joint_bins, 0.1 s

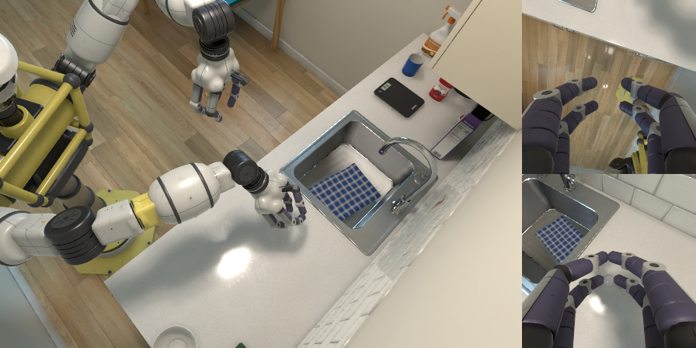R joints 114 -4 -112 48 -86 62 -40, 1045 59 1034, 63 5 -78, 9 -100 0, 0, tips 29 -13 234, 29 10 234, -29 23 235, -29 -24 234. L joints 147 25 -124 76 138 -100 115, 676 274 1248, 0 0 -100, -24 -97 0, 50, tips 29 38 234, 29 -38 234, -29 -38 234, -29 38 234. Torso joints 479. Camera 961 -421 2160, -6 47 -88, 96 28 8

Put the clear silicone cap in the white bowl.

129 130 127 133 127 128 132 0 128 128 128 128 128 128 128 128 128 128 128 128 128 128 128 128 127 130 129 64 128 128 128 128 128 128 128 128 128 128 128 128 128
